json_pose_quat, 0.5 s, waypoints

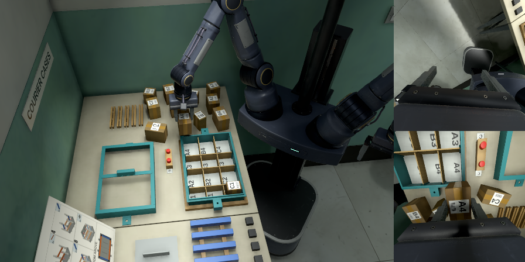R 319 -393 143, 0 0 -100, 66 -75 0, 53. L 288 332 311, 0 0 -100, 0 -100 0, 110. Base. Camera 1108 196 1135, -56 -37 -74, -55 84 0
{"right": {"position": [0.319, -0.393, 0.143], "rotation": [0.002, 0.935, 0.355, -0.001], "gripper": 0.053}, "left": {"position": [0.288, 0.332, 0.311], "rotation": [0.001, -1.000, 0.000, 0.001], "gripper": 0.110}, "base": [0.000, 0.000, 0.000]}

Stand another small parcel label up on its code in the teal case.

{"right": {"position": [0.368, -0.324, 0.132], "rotation": [0.001, 0.940, 0.341, 0.002], "gripper": 0.049}, "left": {"position": [0.289, 0.332, 0.311], "rotation": [0.000, -1.000, 0.000, 0.000]}}
